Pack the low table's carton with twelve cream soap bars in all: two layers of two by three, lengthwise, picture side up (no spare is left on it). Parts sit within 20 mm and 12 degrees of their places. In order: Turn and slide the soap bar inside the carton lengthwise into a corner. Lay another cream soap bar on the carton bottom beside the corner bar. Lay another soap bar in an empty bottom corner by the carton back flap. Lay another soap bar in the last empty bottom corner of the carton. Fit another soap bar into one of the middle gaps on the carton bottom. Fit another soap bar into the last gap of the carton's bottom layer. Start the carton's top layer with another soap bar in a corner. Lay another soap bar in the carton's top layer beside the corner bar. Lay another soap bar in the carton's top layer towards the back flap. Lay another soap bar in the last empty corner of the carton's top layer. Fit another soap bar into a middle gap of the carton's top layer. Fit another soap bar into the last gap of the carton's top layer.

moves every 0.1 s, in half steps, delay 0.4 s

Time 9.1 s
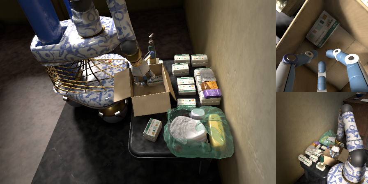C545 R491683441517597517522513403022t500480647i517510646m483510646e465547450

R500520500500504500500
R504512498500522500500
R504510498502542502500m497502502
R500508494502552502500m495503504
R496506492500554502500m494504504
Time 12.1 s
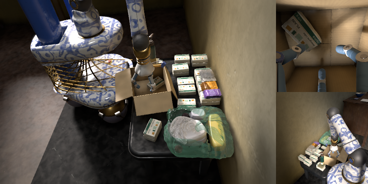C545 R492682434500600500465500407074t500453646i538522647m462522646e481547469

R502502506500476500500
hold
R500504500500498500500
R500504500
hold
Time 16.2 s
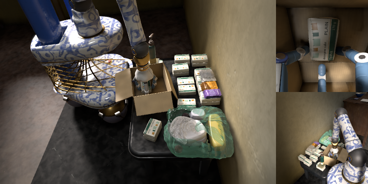C545 R490689433498600501592502460055t500461647i533522647m477514644e474550456

R520506541517454525500t500505500i496497500
R518512535517460521500t500505500i496497500
R511520521511476513500t500504500i496497500
R505522510505490510500t500503499m503498499
R498514500501496520500t500507498i492496498m508495498
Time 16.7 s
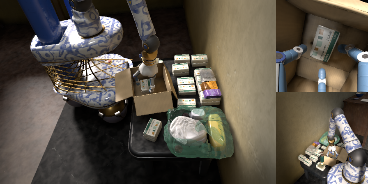C545 R493684440478597507597522495070t500457647i539523647m464521647e481552463

R492504498500496534500t500501500i498499500m501500500
R488500499500494540500m499501501
R484500499500494538500t500497501
R482502497502494536500
R482502497504494534500
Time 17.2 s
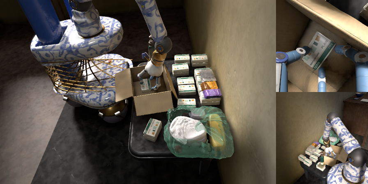C545 R494687443460591509591538513056t500464646i532519646m470517646e489562465

R482502497504496530500
R484502499503496526500
R486502499501496518500
R492504498499496512500
R494504500
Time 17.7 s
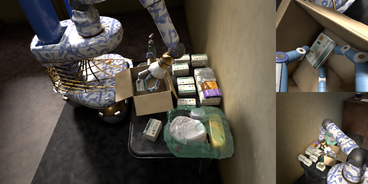C545 R489686443432573508573566518060t500462647i533519647m468519647e495576468

R496504500500500504500m499498500
hold
Rm499497500
R498500500500500502500i500499500
R498482496500500498500
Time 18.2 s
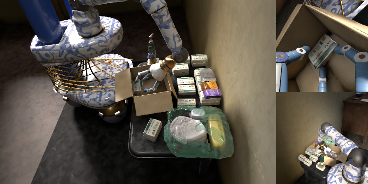C545 R486686442424565507565573520061t500462647i533520647m468521647e497580469

R499458490497500488500i500499500m499496500
R499432486496500466500
R497412488495500444500t500497500i502501500m498501500
R494398492494500430500t500491500i507504500m493505500
R494396498496498426500t500486500i512507500m489508500
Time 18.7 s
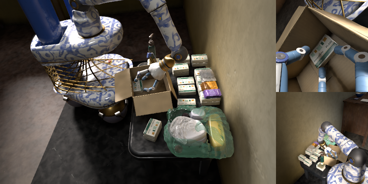C545 R486682441427568506568571520060t500462647i533519647m466519647e495574469

R494396500498490424500t500486500i513508500m488508500
R498402502498482430500
R525412509497476446500
R557430517498472466500
R592462525499468484500m499501500
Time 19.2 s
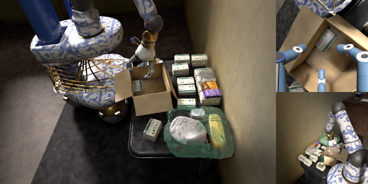C545 R486657440480598501596519521083t500450647i543524647m457524647e465530472

R612488530500464494500
R622502535498462500500
R618502537496462500500
R611502552496462500500
R600502568498462498500
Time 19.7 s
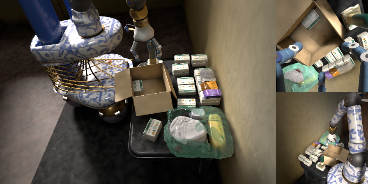C545 R505641444509600499588493547093t500445647i548528647m453527647e452521477

R577504590498462498500
R558504607496460498500
R551502615496460498500
R549506613498462500500
R544526604498464500500
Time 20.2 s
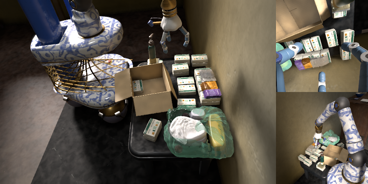C545 R532641460508600499566495575093t500445647i548528647m453527647e467528479

R535552584498464500500
R523586551498464498500
R507612520498468498500
R500616502498472500500
R498604498498476500500
